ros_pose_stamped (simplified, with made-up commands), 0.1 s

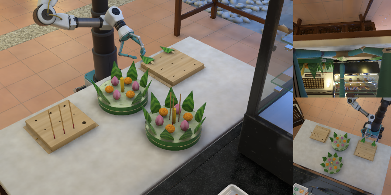R 516 -112 20, 83 -1 -56, 31 84 44, 40, tips 0 -26 167, 23 13 168, -23 13 167. Base. Camera 1764 -1174 1056, -59 52 -62, 66 75 -1
pose: {position: {x: 0.5164, y: -0.1117, z: 0.0200}, orientation: {x: 0.252, y: 0.846, z: 0.126, w: 0.452}}
gripper: {position: 0.0402}
thumb: {thumb_x: 0.0000, thumb_y: -0.0265, thumb_z: 0.1673}
index: {index_x: 0.0229, index_y: 0.0132, index_z: 0.1675}
middle: {middle_x: -0.0229, middle_y: 0.0134, middle_z: 0.1672}
base: {forward: 0.0000, left: 0.0000, turn_left: 0.000}

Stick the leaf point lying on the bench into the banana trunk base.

pose: {position: {x: 0.5177, y: -0.1121, z: 0.0199}, orientation: {x: 0.251, y: 0.847, z: 0.126, w: 0.452}}
gripper: {position: 0.0398}
thumb: {thumb_x: 0.0000, thumb_y: -0.0267, thumb_z: 0.1672}
index: {index_x: 0.0229, index_y: 0.0134, index_z: 0.1674}
middle: {middle_x: -0.0229, middle_y: 0.0134, middle_z: 0.1671}
base: {forward: 0.0002, left: -0.0002, turn_left: 0.000}
